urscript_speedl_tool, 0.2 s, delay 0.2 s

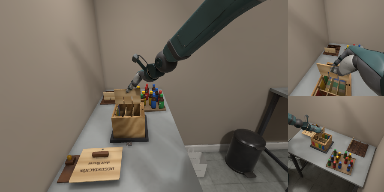R -71 234 582, -67 74 1, 5 3 100, 0, tips 15 38 125, 17 53 126, 7 44 70. Base. Camera 1254, 0 42 91, 100 1 0

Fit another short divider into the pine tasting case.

speedl(in_tool([0.006, -0.003, 0.007, 0.01, -0.01, -0.02]), a=5)
rq_move(255)
set_thumb([0.000, 0.000, 0.000])
set_index([0.000, 0.000, 0.000])
set_middle([0.000, 0.000, 0.000])
set_base([0.000, 0.000, 0.00])
